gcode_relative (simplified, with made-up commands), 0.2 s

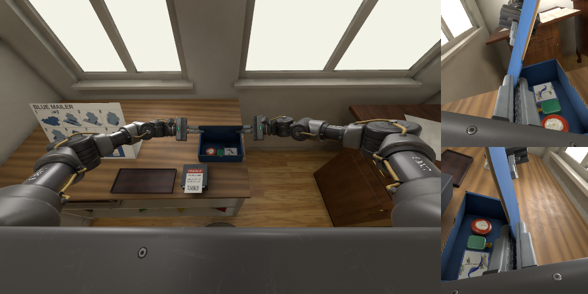R 596 -87 968, 17 94 -30, 85 1 53, 6. L 597 94 964, 6 -99 -11, -85 1 -52, 5. Base. Head 0 56. Camera 121 0 1519, 56 0 -83, 0 -100 0

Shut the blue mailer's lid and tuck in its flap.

T1 G91 G1 X-11.4 Y1.0 Z-9.0 A-0.1 B-7.5 C0.0 S0.0
T2 G91 G1 X-10.3 Y0.0 Z-9.6 A0.0 B-7.5 C-0.3 S0.0
